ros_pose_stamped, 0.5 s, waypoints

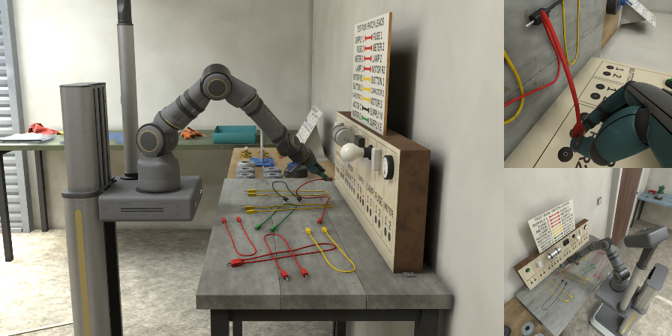R 609 142 104, 76 -5 -64, 6 100 0, 0, tips 12 31 104, 14 48 105, 5 34 54. Base. Camera 356 -1560 499, 0 98 -21, 100 0 0
pose: {position: {x: 0.6090, y: 0.1418, z: 0.1044}, orientation: {x: 0.027, y: 0.906, z: -0.015, w: 0.422}}
gripper: {position: 0.0000}
thumb: {thumb_x: 0.0123, thumb_y: 0.0307, thumb_z: 0.1039}
index: {index_x: 0.0138, index_y: 0.0484, index_z: 0.1049}
middle: {middle_x: 0.0045, middle_y: 0.0339, middle_z: 0.0539}
base: {forward: 0.0000, left: 0.0000, turn_left: 0.000}

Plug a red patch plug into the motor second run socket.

pose: {position: {x: 0.6502, y: 0.1514, z: 0.0794}, orientation: {x: -0.028, y: 0.905, z: 0.013, w: 0.425}}
thumb: {thumb_x: 0.0166, thumb_y: 0.0604, thumb_z: 0.0883}
index: {index_x: 0.0192, index_y: 0.0201, index_z: 0.0883}
middle: {middle_x: 0.0044, middle_y: 0.0338, middle_z: 0.0539}
